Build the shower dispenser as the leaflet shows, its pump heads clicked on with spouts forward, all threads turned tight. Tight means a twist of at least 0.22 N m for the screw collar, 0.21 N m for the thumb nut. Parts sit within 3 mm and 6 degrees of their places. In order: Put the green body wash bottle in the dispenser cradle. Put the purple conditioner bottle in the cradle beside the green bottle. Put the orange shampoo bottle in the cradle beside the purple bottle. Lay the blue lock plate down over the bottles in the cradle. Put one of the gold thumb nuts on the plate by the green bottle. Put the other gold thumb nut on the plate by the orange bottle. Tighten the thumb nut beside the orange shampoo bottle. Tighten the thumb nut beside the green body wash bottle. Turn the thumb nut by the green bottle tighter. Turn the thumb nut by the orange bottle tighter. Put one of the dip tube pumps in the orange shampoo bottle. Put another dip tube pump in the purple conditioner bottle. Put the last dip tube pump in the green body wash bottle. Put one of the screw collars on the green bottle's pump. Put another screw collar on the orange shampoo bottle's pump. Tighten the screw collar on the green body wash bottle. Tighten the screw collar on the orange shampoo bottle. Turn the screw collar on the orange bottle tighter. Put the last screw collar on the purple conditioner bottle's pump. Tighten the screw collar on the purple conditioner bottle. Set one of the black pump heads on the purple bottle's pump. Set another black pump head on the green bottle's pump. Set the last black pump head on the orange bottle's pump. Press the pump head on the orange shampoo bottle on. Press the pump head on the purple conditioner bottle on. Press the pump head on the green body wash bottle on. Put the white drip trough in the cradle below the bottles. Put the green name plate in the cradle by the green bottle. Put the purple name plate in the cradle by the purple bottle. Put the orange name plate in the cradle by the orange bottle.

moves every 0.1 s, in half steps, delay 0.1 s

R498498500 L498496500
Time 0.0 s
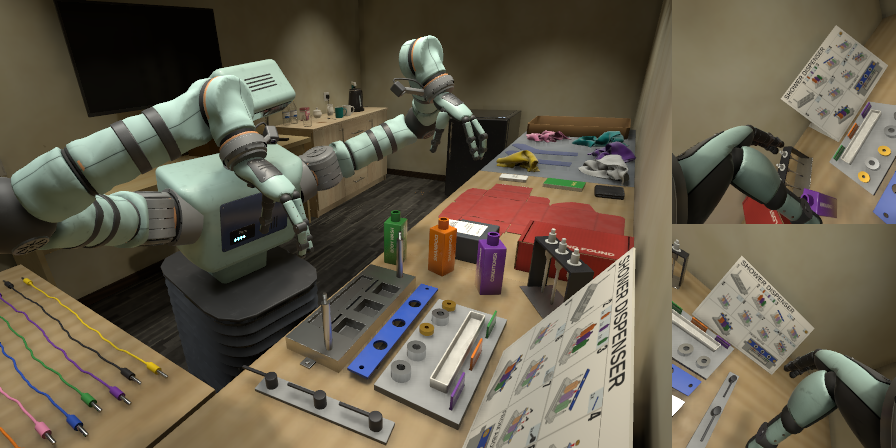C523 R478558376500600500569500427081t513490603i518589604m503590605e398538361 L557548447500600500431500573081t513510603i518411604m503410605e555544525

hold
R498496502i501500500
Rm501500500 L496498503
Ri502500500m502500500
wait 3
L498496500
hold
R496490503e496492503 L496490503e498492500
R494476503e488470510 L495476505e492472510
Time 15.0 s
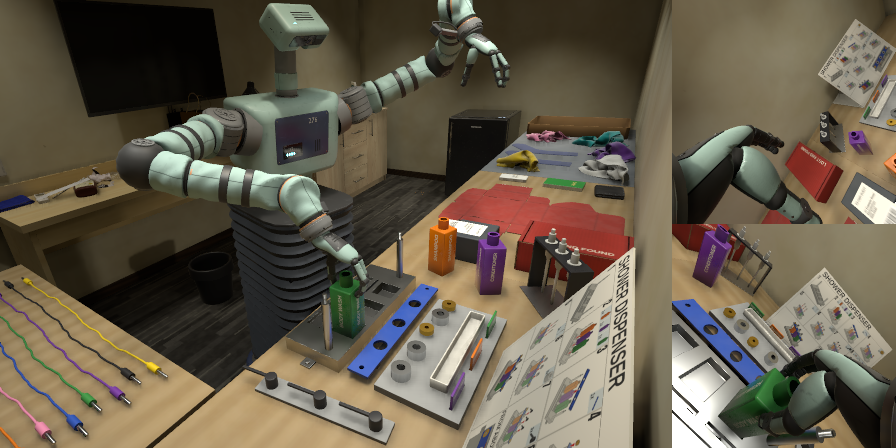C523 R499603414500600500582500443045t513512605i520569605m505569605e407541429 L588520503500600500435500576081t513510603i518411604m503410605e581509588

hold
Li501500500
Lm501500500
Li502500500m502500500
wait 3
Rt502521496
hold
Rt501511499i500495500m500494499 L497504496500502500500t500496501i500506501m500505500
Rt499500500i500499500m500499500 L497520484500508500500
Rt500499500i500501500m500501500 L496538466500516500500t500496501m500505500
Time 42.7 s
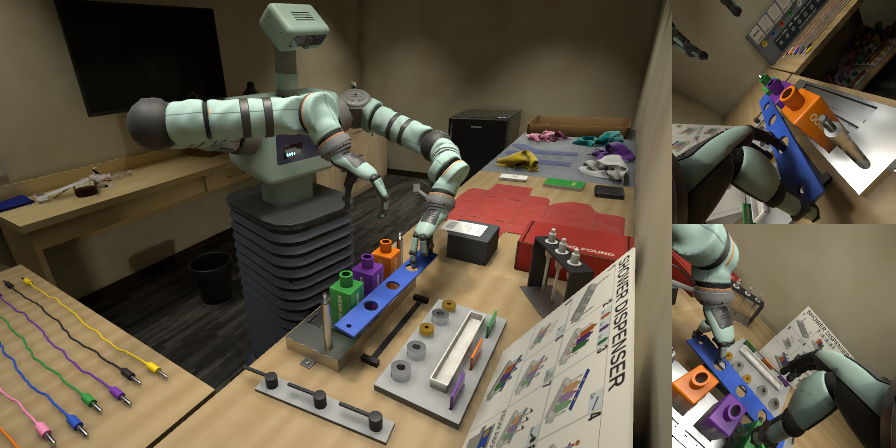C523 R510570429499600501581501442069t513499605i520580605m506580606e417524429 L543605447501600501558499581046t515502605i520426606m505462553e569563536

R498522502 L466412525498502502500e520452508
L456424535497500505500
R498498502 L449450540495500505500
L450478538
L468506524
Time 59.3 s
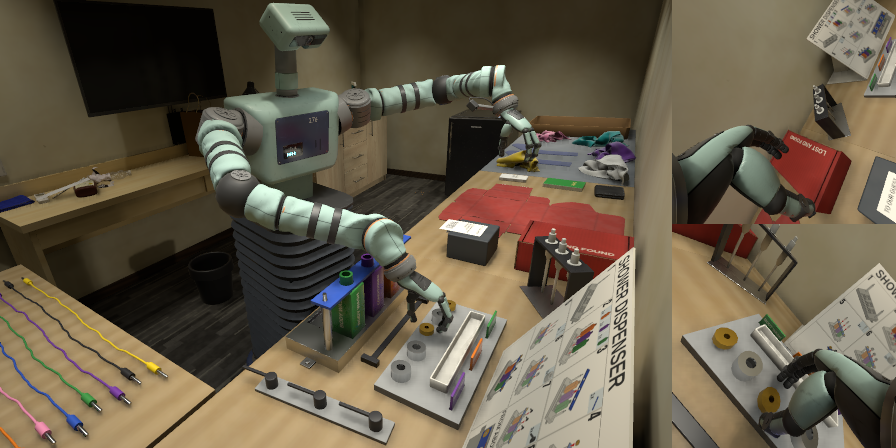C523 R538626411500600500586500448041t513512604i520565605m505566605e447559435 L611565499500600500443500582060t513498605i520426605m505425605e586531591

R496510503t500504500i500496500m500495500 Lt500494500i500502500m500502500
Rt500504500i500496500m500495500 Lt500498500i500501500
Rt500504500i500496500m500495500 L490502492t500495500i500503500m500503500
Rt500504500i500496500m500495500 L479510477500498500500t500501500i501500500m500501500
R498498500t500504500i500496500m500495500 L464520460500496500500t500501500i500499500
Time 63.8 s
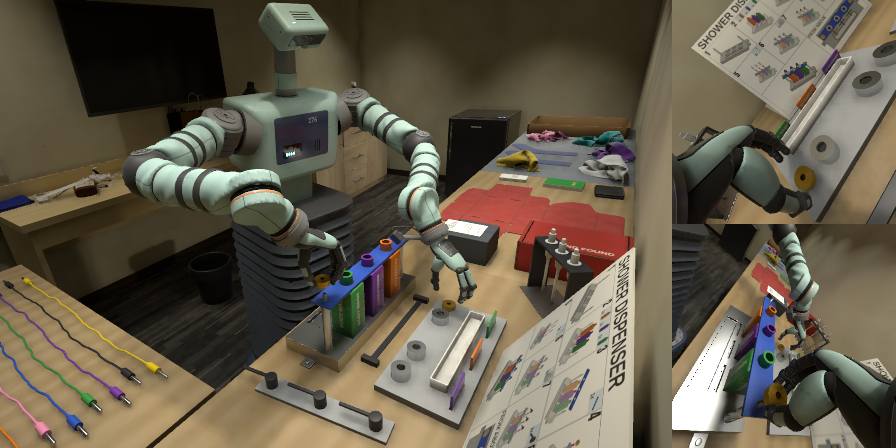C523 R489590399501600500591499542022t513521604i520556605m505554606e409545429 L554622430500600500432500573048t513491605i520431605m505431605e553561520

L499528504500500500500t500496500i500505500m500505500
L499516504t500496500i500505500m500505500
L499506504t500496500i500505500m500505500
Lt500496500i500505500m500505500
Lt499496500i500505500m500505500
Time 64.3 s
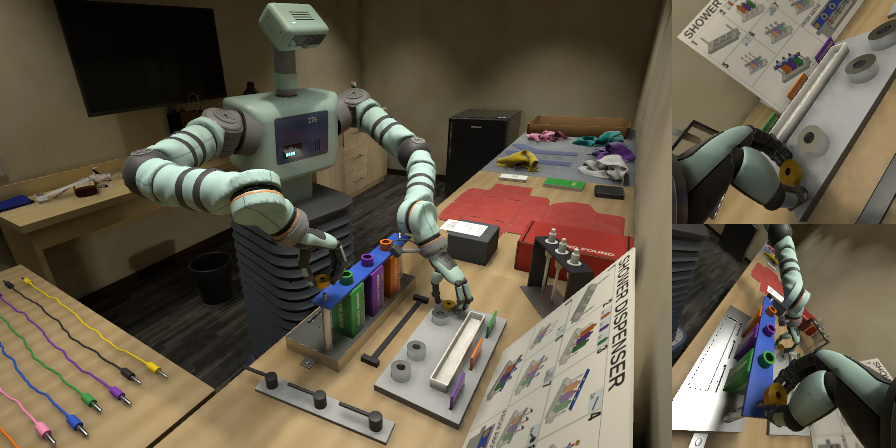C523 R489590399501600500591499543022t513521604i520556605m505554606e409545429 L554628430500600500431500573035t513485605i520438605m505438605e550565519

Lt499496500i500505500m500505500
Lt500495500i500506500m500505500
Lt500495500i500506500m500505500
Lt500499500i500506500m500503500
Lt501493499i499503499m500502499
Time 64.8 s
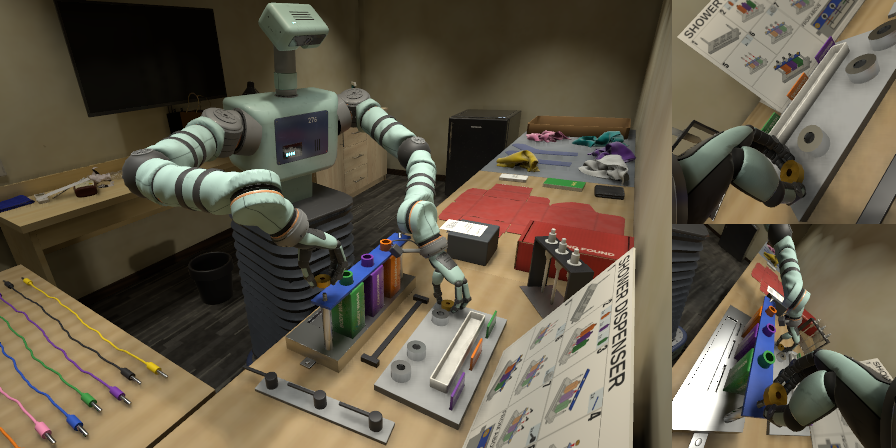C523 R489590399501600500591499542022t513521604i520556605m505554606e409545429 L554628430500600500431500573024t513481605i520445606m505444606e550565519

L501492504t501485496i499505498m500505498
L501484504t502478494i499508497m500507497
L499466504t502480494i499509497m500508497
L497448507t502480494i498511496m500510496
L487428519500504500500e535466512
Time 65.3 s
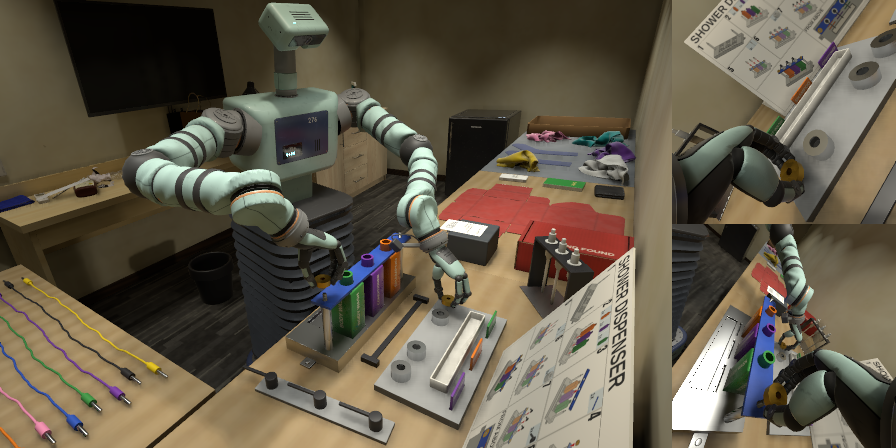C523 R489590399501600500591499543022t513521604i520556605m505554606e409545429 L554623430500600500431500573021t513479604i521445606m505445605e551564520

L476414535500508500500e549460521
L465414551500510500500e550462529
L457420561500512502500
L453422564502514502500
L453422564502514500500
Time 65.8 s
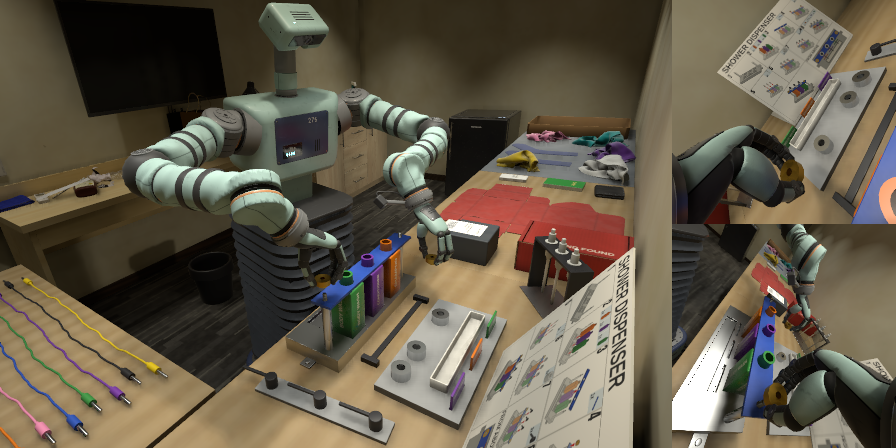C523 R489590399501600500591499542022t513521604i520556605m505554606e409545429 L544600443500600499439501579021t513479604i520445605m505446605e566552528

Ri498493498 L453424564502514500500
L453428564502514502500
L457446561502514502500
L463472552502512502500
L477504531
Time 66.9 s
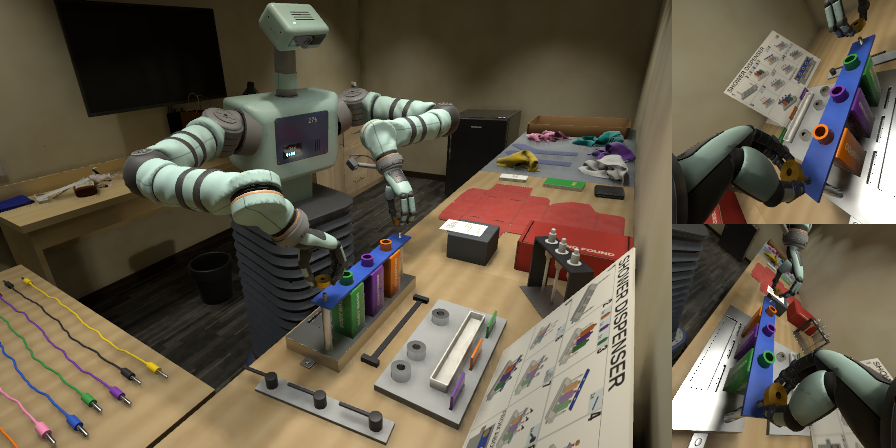C523 R489590399501600500591499543022t513521604i519556605m505554606e409545429 L531589460500600500450500587021t513479604i520445605m505446605e573545535

R500504502 L502504502
R502512502 L502512502
R503512504498494500500 L503514504498494500500
R503510504498488500500 L501512504498488500500
R503506504500480500500 L500508502500480500500
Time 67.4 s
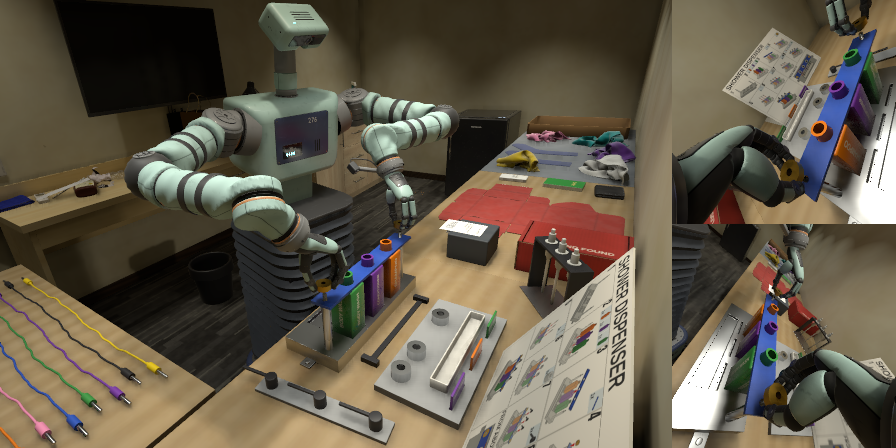C523 R489592399501600500590499544022t513521604i519556605m505554606e410547429 L532592460500600500448500586021t513479604i520445605m505446605e572547535

R500502502500472500500 L502502502500472500500
R501498504500466500500 L501500504500466500500
R501496506500464502500 L499498506500464500500
R499496506498464502500 L499496506500464498500
R497496507498464500500t501513497i499492498 L497496505500464498500
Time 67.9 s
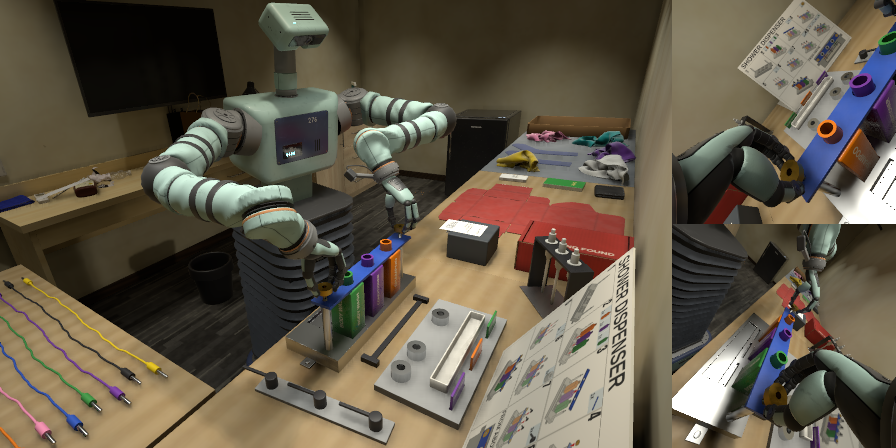C523 R489594399500600501574499567022t513521604i519556605m505554606e418549428 L532594461500600500427500569021t513479604i520445605m505446605e569545530

R497498505500464500500t501512497 L496496503500464500500
R498496502500466500500 L498498500500464500500
R500496502498466502500e554510506 L500498502500466500500
R503498504498468502500 L500496502500470500500
R501500506500476500500t501513497 L501498504500476500500
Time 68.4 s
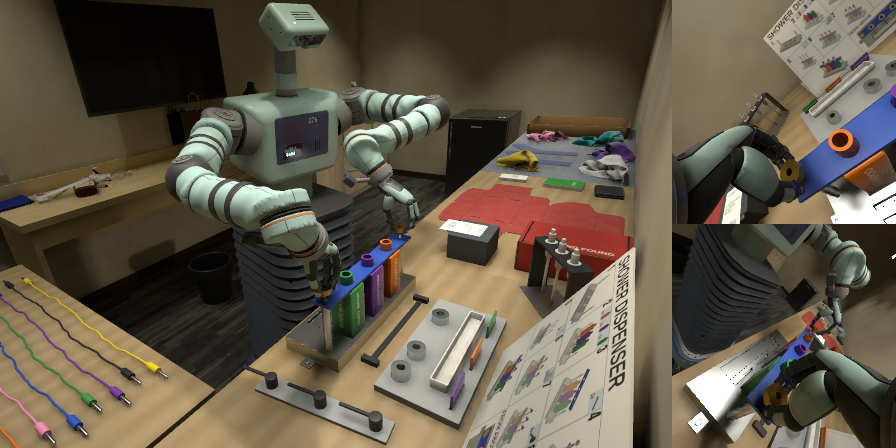C523 R489594399500600500547500588022t513521604i520556605m505554606e430550428 L532594460500600500408500540021t513479604i520445605m505446605e562538523

R499500506500482500500 L501500506500482500500
R499498504500490500500 L499498504500490500500
hold
hold
hold
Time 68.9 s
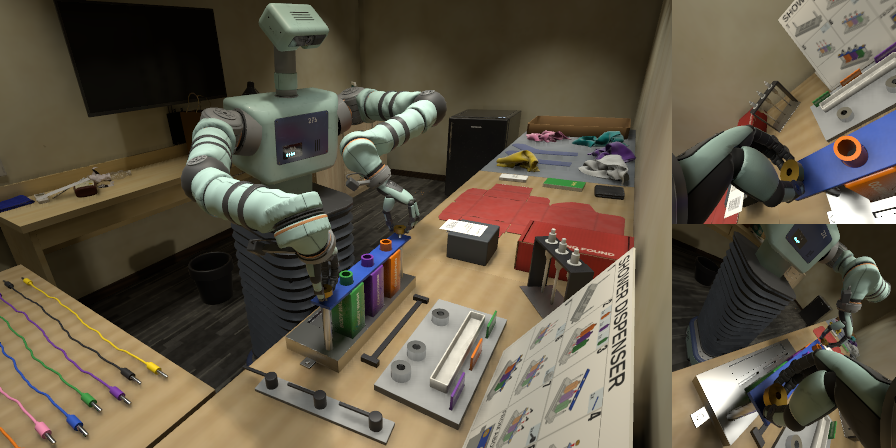C523 R489595399500600501534499594022t513521604i519556605m505554606e435550429 L532594461500600500404500526021t513479604i520445605m505446605e559535520

hold
R499496506
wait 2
R499500504 L501502504
R499502504 L501504504
R499502506 L499504504
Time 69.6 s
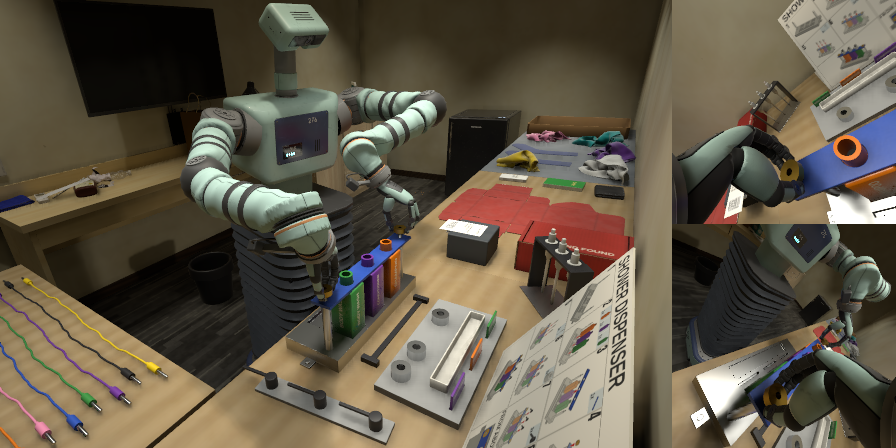C523 R489595399500600501534499594022t513521604i519556605m505554606e435550429 L532595461500600500404500526021t513479604i520445605m505446605e559536520

R499502506 L499504504
R499500504500508500500t502515496i499492497 L499502504498506500500
R499498504500518500500t502517495i499491497m500494497 L499500504498518500500
R499498504498532500500t503519494i499491497m500493497 L498500502500534500500
R499498504498550500500t503521494m500492497 L498500502502550500500t500480493i499512497
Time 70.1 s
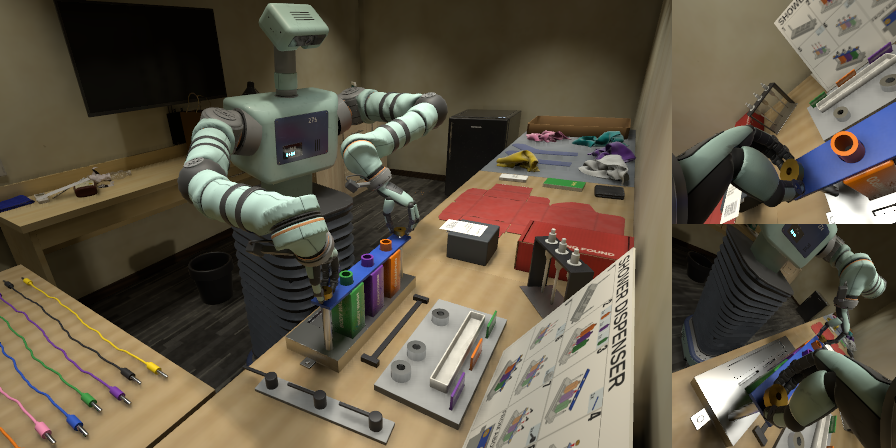C523 R489596399500600501540499591022t512520604i519554605m505554605e433551429 L532596461500600500405500532021t514479604i520445605m505446605e561537521

R498498502500574500500 L498500502500574502500
R498498502500594500500t504521494 L498502502500594502500
R498498502500600498500 L498502502500600500500
R496498501500602498500 L498500502498602500500
R496498501500602498500 L498500502498604500500
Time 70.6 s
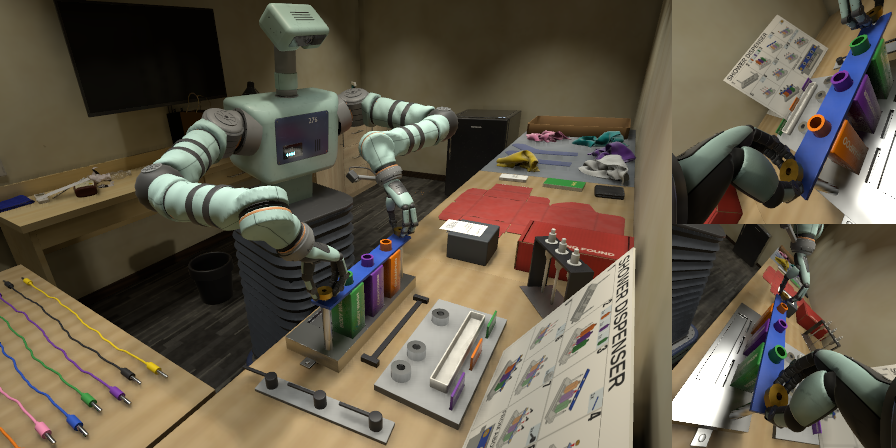C523 R489596399499600500595501532021t511521604i520555605m505554605e406551430 L532596460500600501459499591021t512479604i521445605m505445605e575551538

R496498503500602498500t505519494i498490497 L499502504500604500500
R496498503500602498500 L499502504500602500500
R495500505500602498500 L498500502498602502500t503480494m499511496
R497498505500602498500 L498500502500602502500
R497498505500602498500 L498500502500602500500
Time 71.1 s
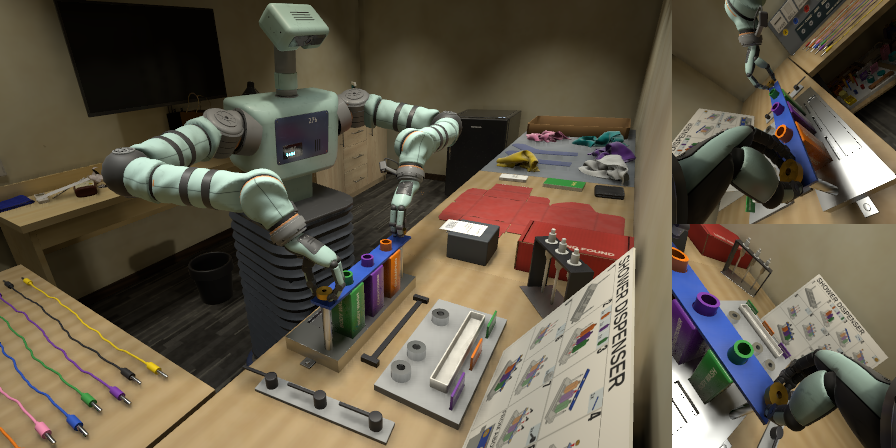C523 R489596399500600500585500448021t513522604i519556605m505555606e398544432 L532596460501600500545499589021t511479604i521445605m505445605e578553545

R497498505498604500500 L497500505498604500500
R497498505498604500500t503517495i499487496m500490496 L497500505498604502500
R499498504498602500500 L497500505500604500500
R499498506500602500500 L497500505500602500500t504479494m501509497
R499498506500602502500 L497500505500602500500
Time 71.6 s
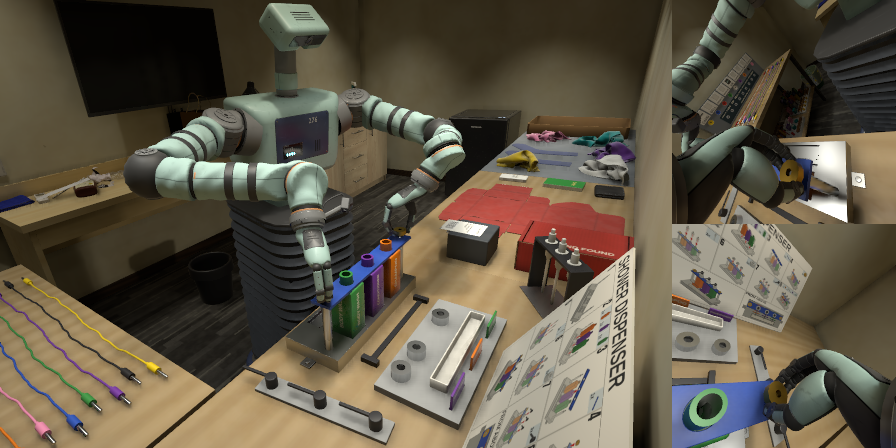C523 R488596399501600500495500400021t514522604i520556605m506554605e416545428 L531596460500600499600500503021t512479604i521446605m504446605e565555528

R499498506498596502500 L499500504500596498500
R499496506498560502500t500518494m500492497 L499500504500560498500
R499496504
L499500506500504500500
hold
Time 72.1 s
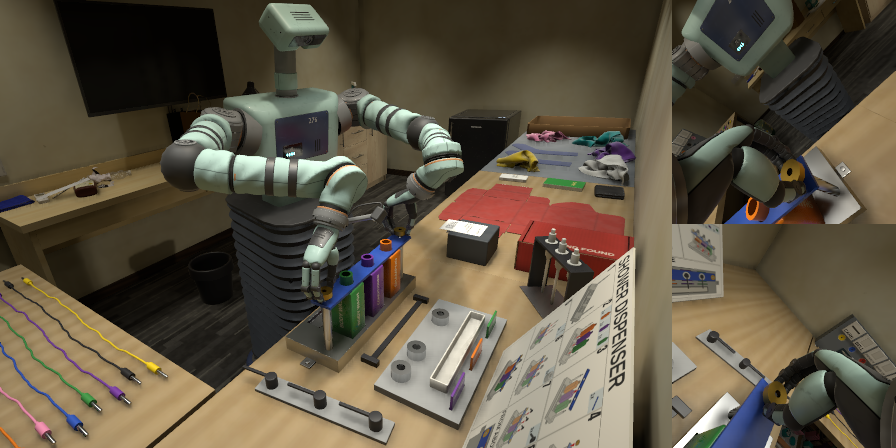C523 R488596399500600499443499418021t514522604i520556605m506554605e428542428 L531596460500600499587500450021t514480604i521446605m506447605e555551519

hold
R501496504500494500500t500514496i498491497m499495498 L501498504500494500500t501483496i498507498m499505498
R503496504500482500500t500505499i499497499m500498499 L503498506500484500500t500494499i499503499m500502499
R503496504502452500500t500499500i500501500m500501500 L503498506500452500500t500501500i500499500m500499500
R503496504502420500500t500499500 L501498504500418500500t501501500
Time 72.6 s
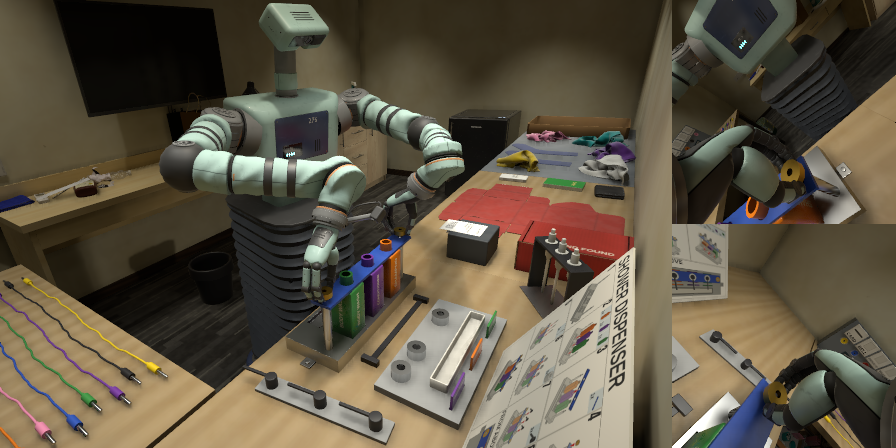C523 R488596399499600499448499414022t514521604i520557605m506554605e427542428 L531596460499600500589500455022t513480605i521446605m505446605e557551520

R501496506500406500500t500498500i500501500m500501500 L501498504500404500500t501502500i500498500m500499500
R501496506500404498500t500497500i500502500m500502500 L503498504500402500500t502502500i500497500m500498500
R501498504500402498500t500494500i500505500m501506500 L503498504498402502500t501504500i500493500m500493500
R501498504500402500500t499496500i500505500m500507499 L503496504498402502500t500503500i500493500m500492500
R501496504500402500500i500505500m500506499e451490511 L503496504498402500500t499501500m500493500
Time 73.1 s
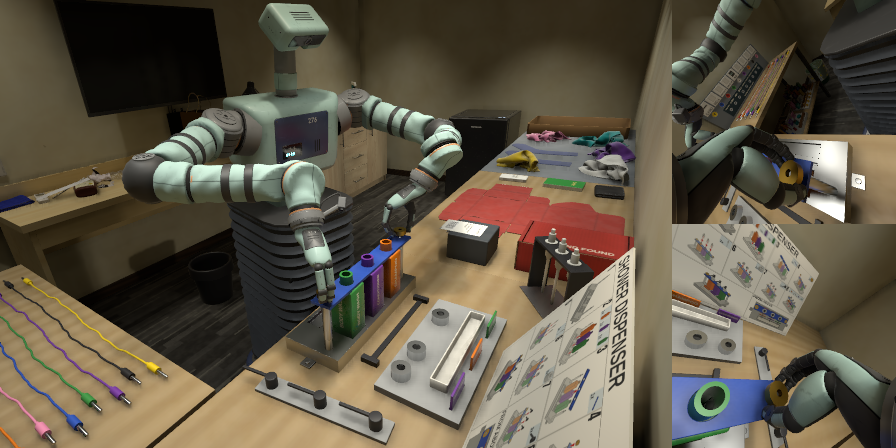C523 R488596399500600500530500405030t514518604i520561605m506559606e406547430 L531596460501600500592499538030t514484605i521442605m505442605e572556537

R500496502500402500500i500501500 L501498504498402500500i499498500m500497500
R500496502500402500500t499500500i500499500m499500500 L498496502498404502500
R498498500502404500500m500499500 L498496502498404502500t500499500m500501500
R500498500502404500500 L498498502498404500500
R500498502502402500500 L500496500498402500500
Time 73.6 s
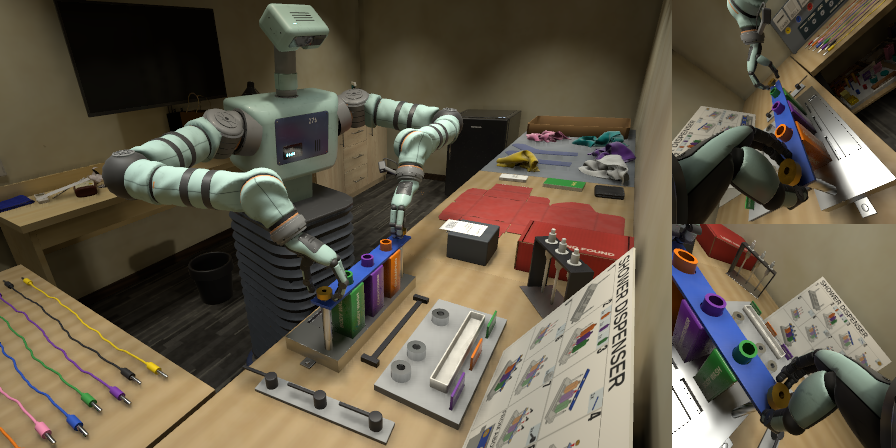C523 R488596400499600500595501467036t513515604i520564605m505564605e398546432 L532596461500600500524500597036t513485605i520437605m505436605e579550545

R500496502500402500500 L500496500500402502500
R500496502500402500500 L500496502500402500500
R501496504500404500500 L500496502500402498500
R501496506500404500500 L500496502500402500500
R501496506500402502500 L501496504502402500500
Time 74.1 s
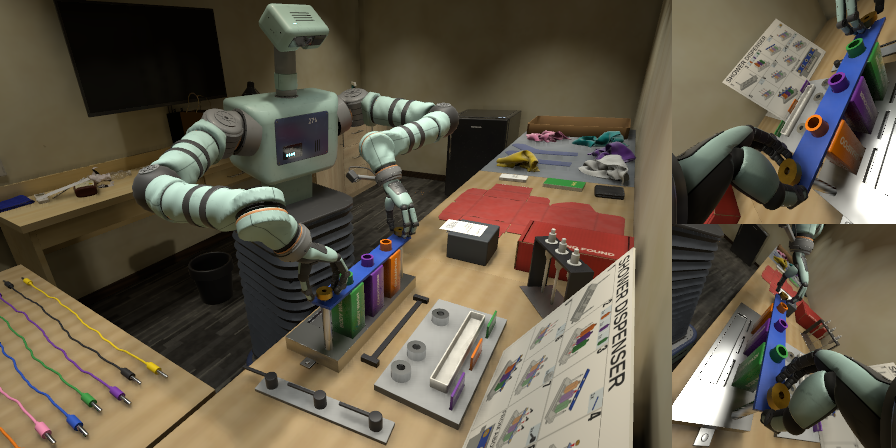C523 R488596399500600500577500564036t513515604i520564605m506564605e419553429 L531596460499600499430500571035t513485605i520437605m505437605e568543528

R501496504498410502500 L501496504502410500500
R501496504498444502500 L501496504502444498500
R501494504498480502500
hold
L499496504500500500500
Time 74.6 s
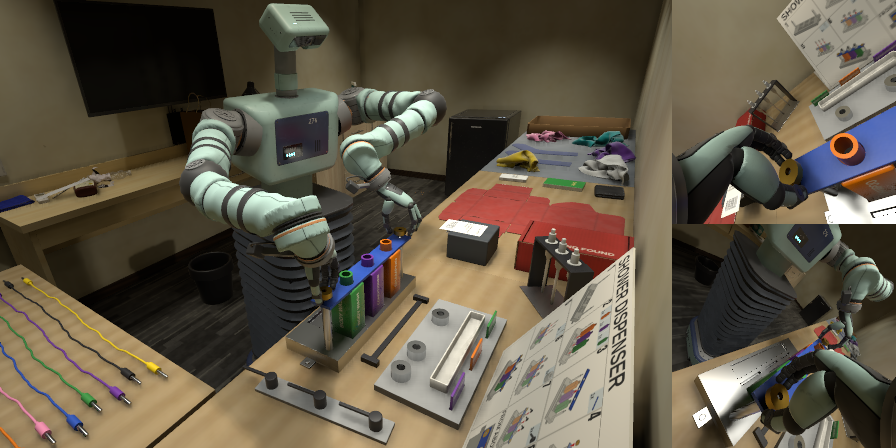C523 R489596399500600500534499594036t513515604i520564605m506564605e434551429 L532596460500600500403500526035t513485605i520437605m505437605e559535520

Rt500502500i500497500m500498500 L498496502t500497500i500503500m500503500
R499498504498502500500t500504500i500495500m500496500 L500498502500502500500t500495500i500505500m500505500
R499498504498504500500t500504500i500495500m500496500 L500498502500504500500t500495500i500505500m500505500
R499496504500508500500t500504500i500495500m500496500 L501496504500506500500t500495500i500505500m500505500
R501496504500510500500t500503500i500495500m500496500 L499496504500510500500t500495500i500505500m500505500
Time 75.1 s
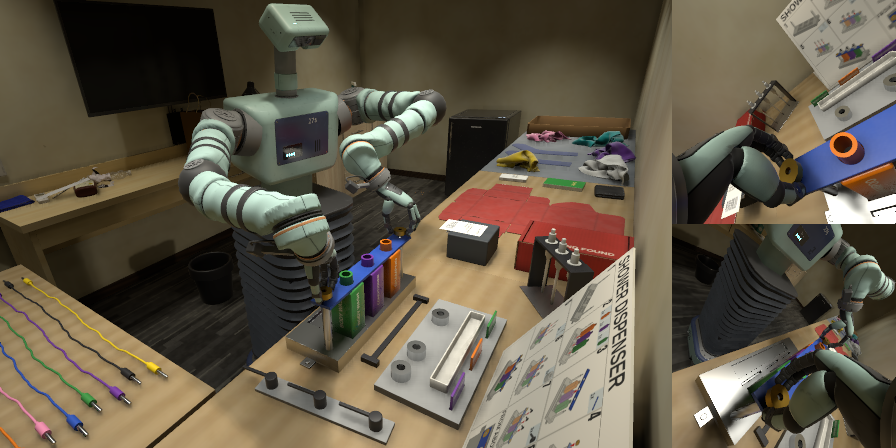C523 R489596399500600499535501594029t513518604i520559605m506561605e433551429 L532596460500600500404500527027t513481605i520441605m505441605e559535520

R499496504500520500500t500501500i500495500m500496500 L499498504498520500500t499500500i500501500m500506500
R499496504500536500500t500498500i500497500m500496500 L498498502498536500500t500495499i500503499m500503499
R499496504500564500500t500503500m500499500 L498498502500564502500t500488496i499507498m500506497
R498496502500592500500t501512498i499495499m499496499 L498498502500592502500t502480494i499511497m500508496
R498498502500604498500t502520495i498492497m499493497e400498507 L499498504500602500500t502480494m500509496
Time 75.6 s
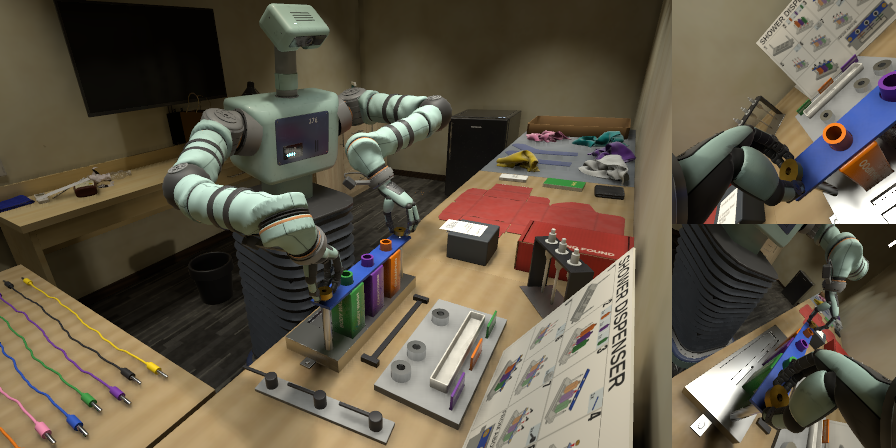C523 R489596400499600500563501578025t513518604i521555606m506557605e423553429 L532596461500600500417500556023t513478605i520443605m505443606e565541526

R498496502500604498500t502520494i498490497m499491496 L499498504500604498500i498512497m500510496
R498496502500604498500t502521494i498489497m500489496 L498498502500606500500
R498496500498606498500 L498498502500606500500t503481494
R498496502498604498500t502519494 L499498504498604500500
R496496503500604498500i498488496 L499498504500604502500
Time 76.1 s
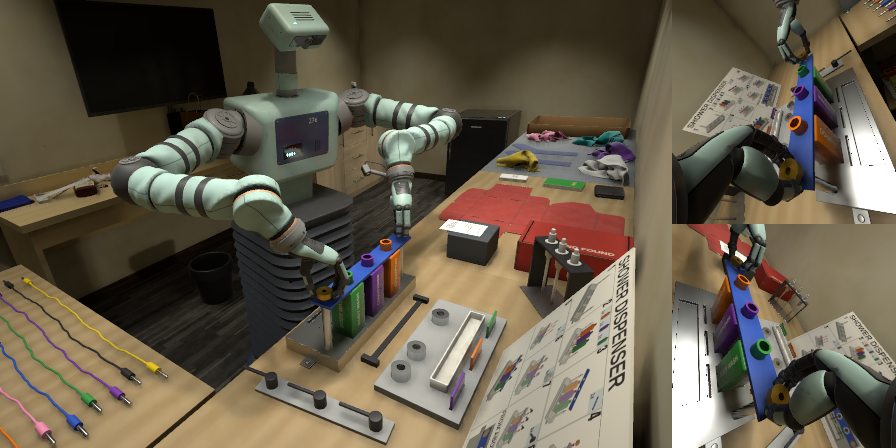C523 R489596400498600500599502489021t513522604i520555606m506557605e400548431 L532596461500600501502499600021t512477604i520443606m506444605e577551543

R496498503500606498500 L498498502500606500500
R496496503500606498500 L496496503500604500500
R496496503498606498500 L497496505500606500500
R496496503498606500500 L497496505500606500500
R494496503498606500500 L497496505498604500500
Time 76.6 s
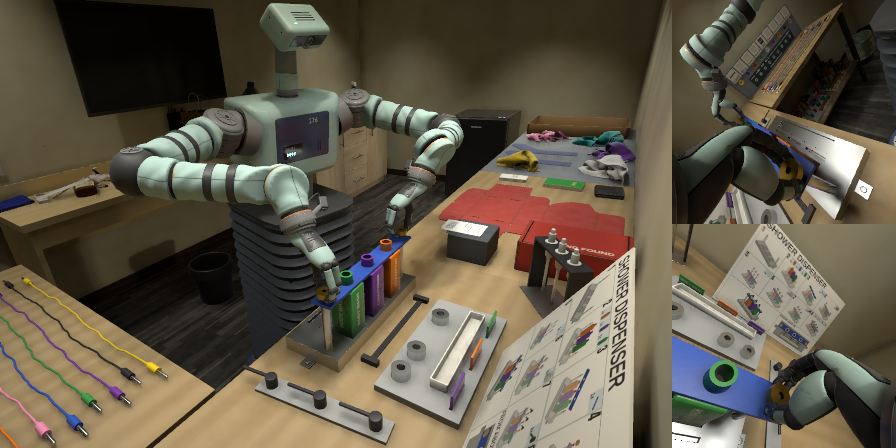C523 R489596399500600501545500411021t514523604i521555606m506558605e403545430 L532596460500600500585500552021t513477604i520443606m506444605e575555540

R495496505498606502500 L497496505498606500500
R497496505498606502500t499517494 L497496505500606498500
R497496505498598502500 L497496505500598498500
R497494507498560502500 L497496507500560498500
R497494507 L497496507
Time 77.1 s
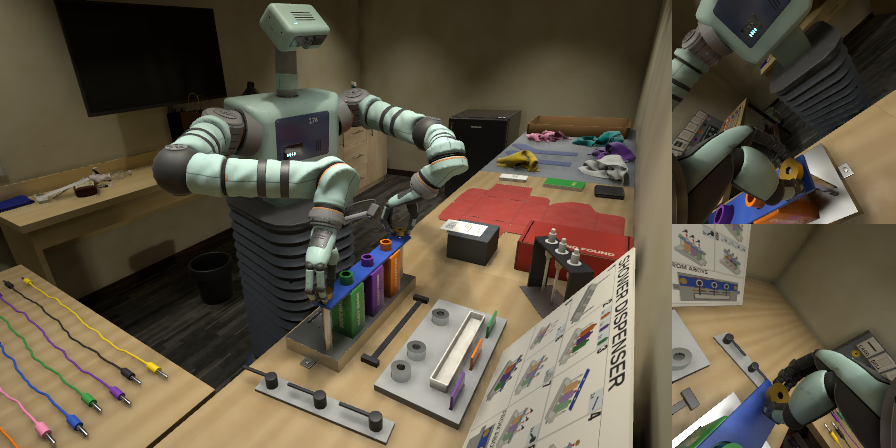C523 R489596399501600500451500413021t515523604i521555606m506557605e426543428 L532596460499600500591501458021t514477604i520443606m506444605e557551520

R497494507500504502500
Rt497518494
hold
Rt498514496i498491497m499492497 Lt500485496i499509498m499506498
R497494507500494500500t499505499i499497499m500497499 L499496506500494500500t500495499i500503499m500502499
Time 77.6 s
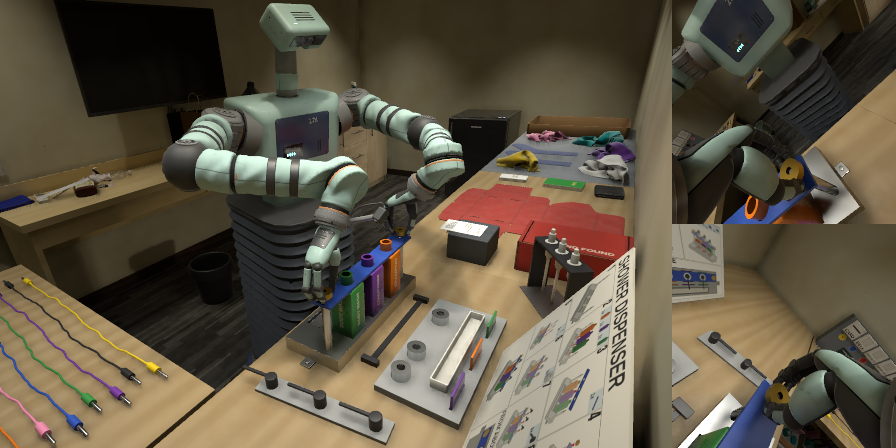C523 R489596399500600500443500418021t515522604i521555606m506557605e428541428 L532596460500600500587500450021t514478605i520443606m505445605e555551519

R497496507500482500500t500499500i500501500m500501500 L499496506500484500500t500501500i500499500m500499500
R497496507500450502500i500501500 L499498506500452500500t500501500
R497496507500420502500t500498500i500501500m500502500 L499498506500418500500t501501500i500498500m500498500
R499496504500406500500t500498500i500501500m500502500 L501498506500404500500t501501500i500497500m500497500
R500496502500402500500t499494500i500506500m500506500e422510508 L501496504498402500500t501503500i500494500m500494500
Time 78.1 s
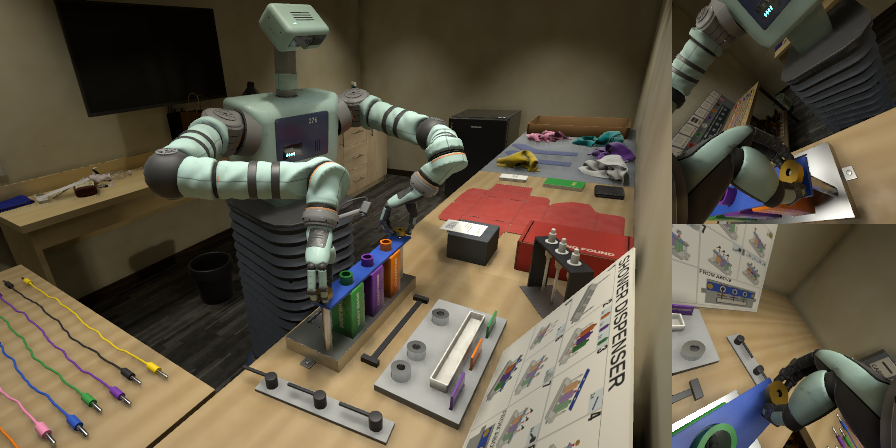C523 R489596400500600500484500401026t516520604i521559606m506559605e420545428 L532596460500600500600500493027t513482605i520442606m505443605e563554526

R500496502500402500500t498495500i499505499 L500496502498402500500
R500496502500402500500i499504499 L500498502498402502500
R498498502500402500500t498499500i499501499m500501500 L501498504498404502500t499501499
R498498500500402498500i500499500m500499500 L500496502498404500500
R500496500500402498500 L498496502498404500500t499500500
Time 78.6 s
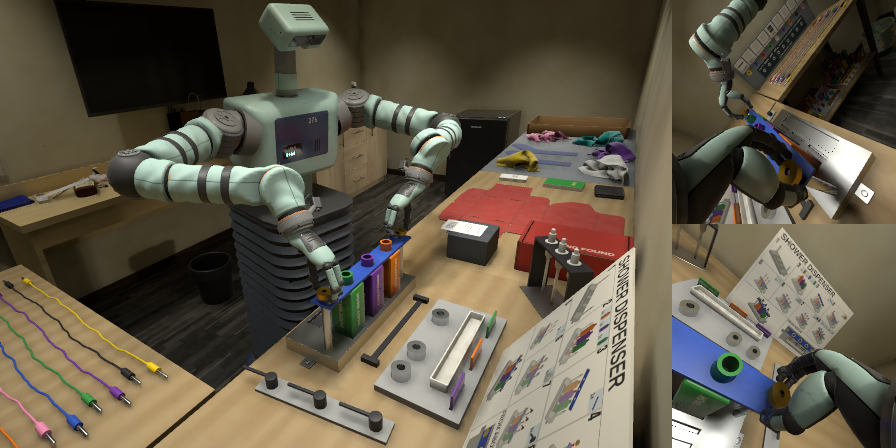C523 R489597400499600500570501429036t514515604i520564605m506564605e401546431 L532596461501600500565499576035t513484605i520436606m505437605e577554543

R500496500500402500500 L498496502498404502500
R500496500500404500500 L500496502498402502500
R500496500502404500500 L500498502500402502500
R500496500502402500500 L500496502500402500500
R501496504500402498500 L500496502500402498500
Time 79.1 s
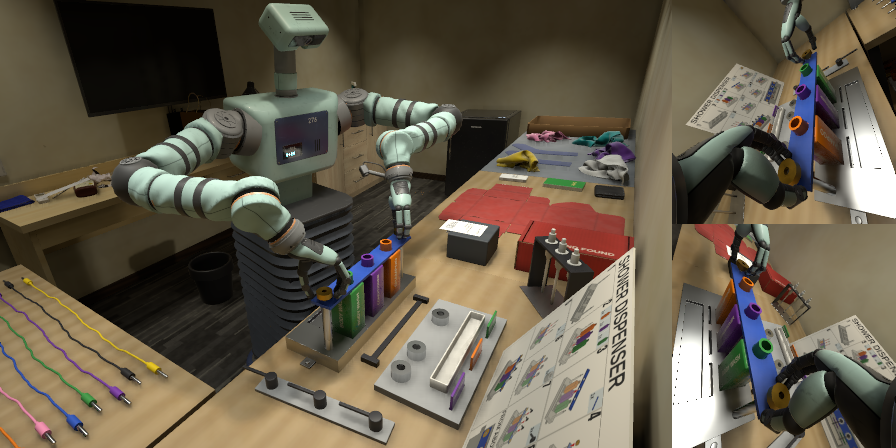C523 R488596399499600500599501513035t513515604i520563605m506563605e402549431 L531596461499600500478499598035t513484605i520436606m505437605e577548541

R501496504500402500500 L500496502500402498500
R501496504500402500500 L500496502500402500500
R501496506498404500500 L500496502500402500500
R501496506498410502500 L500496502502410498500
R501494504498444502500 L499494504502444498500
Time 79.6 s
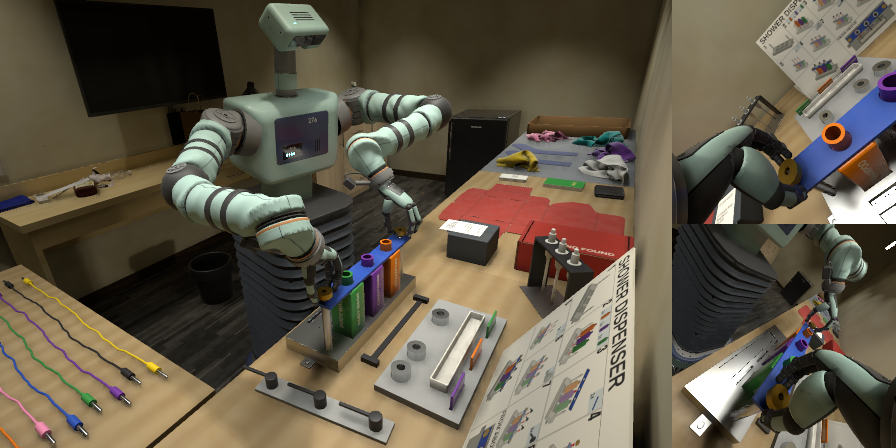C523 R489596399501600500549499587035t513515604i520563605m506563605e425553429 L532596460499600499409500542035t513484605i520436606m505437605e564539524

L499494504
hold
R499496504498500502500 L499496504500500500500
hold
hold
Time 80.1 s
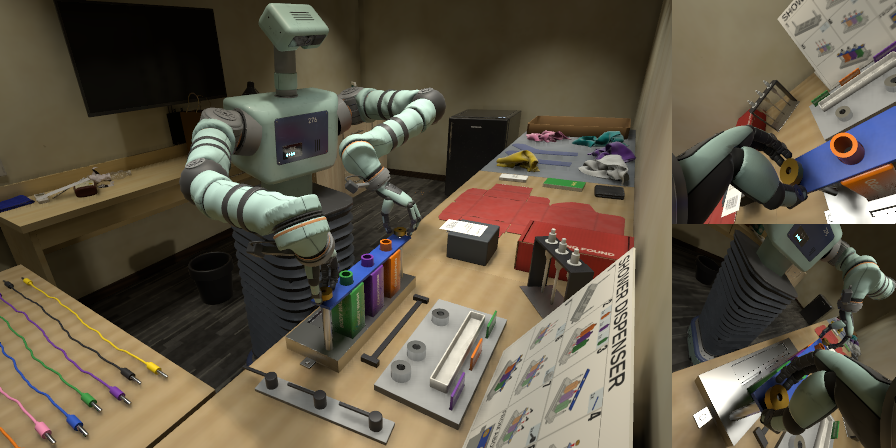C523 R489596399500600500534500594035t513515604i520563605m506563605e434551429 L531596461500600499403500526035t513484605i520436606m505437605e558534520

R499496504
hold
Rt499505500i500495500m500495500 Lt500494500i500506500m500505500
R499496504500502500500 L501498504500502500500
R499498504500506500500t500504500i500495500m500495500 L501498504500506500500t500494500i500506500
